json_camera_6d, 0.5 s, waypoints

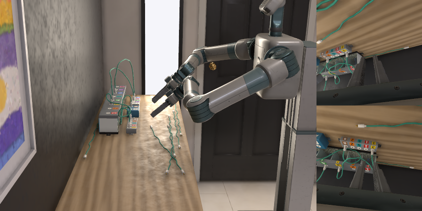R -22 -32 2298, -72 67 19, 1 29 -96, 22. L -22 44 2112, -72 59 37, -25 28 -93, 22. Base. Camera 827, 1 -96 -29
{"right": {"position": [-0.022, -0.032, 2.298], "rotation": [0.696, 0.685, 0.215, 0.011, 0.289, -0.957], "gripper": 0.022}, "left": {"position": [-0.022, 0.044, 2.112], "rotation": [0.645, 0.762, 0.055, -0.247, 0.276, -0.929], "gripper": 0.022}, "base": [0.000, 0.000, 0.000]}

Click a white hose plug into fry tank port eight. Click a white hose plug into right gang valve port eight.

{"right": {"position": [-0.021, 0.006, 2.303], "rotation": [0.806, 0.308, 0.505, 0.438, 0.264, -0.859], "gripper": 0.022}, "left": {"position": [0.024, 0.104, 2.027], "rotation": [0.752, 0.531, -0.390, -0.571, 0.229, -0.789], "gripper": 0.022}, "base": [0.000, 0.000, 0.000]}
